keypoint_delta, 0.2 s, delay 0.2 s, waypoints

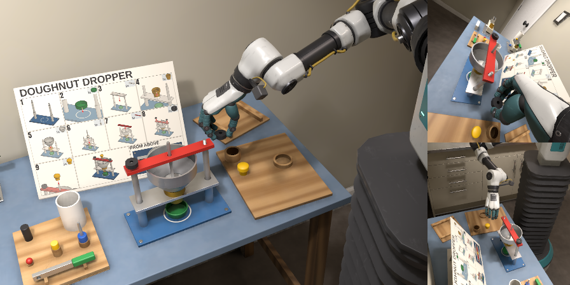R -27 816 1039, 0 100 0, -100 0 -8, 23, tips 15 27 124, 21 64 125, 4 64 125, -13 58 121, -28 61 110. Base. Camera 1000, -3 63 78, 100 5 0

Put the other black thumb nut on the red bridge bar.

R461460490481500507515500493t500515496i500492498m500494498l500500500 B499500500
